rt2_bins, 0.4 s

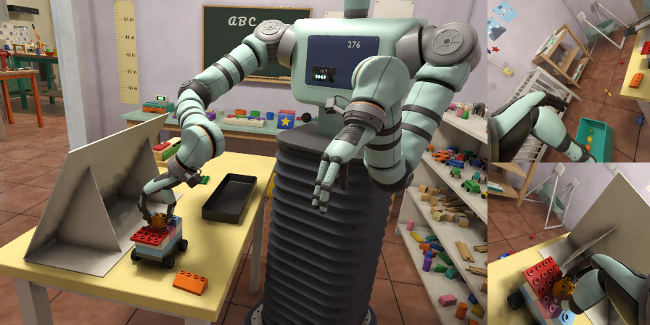R 549 -176 96, -1 1 -100, 55 -84 -1, 24, tips 12 20 104, 17 57 105, 3 57 105. L 471 173 243, 0 0 -100, -100 0 0, 81, tips 13 10 103, 18 -89 104, 3 -90 105. Base. Camera 938 341 457, -75 -57 -33, -61 79 5

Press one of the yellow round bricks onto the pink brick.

0 127 129 124 124 125 123 226 128 128 128 128 128 128 128 128 128 128 128 128 128 128 128 0 128 128 128 128 128 128 128 128 128 128 128 128
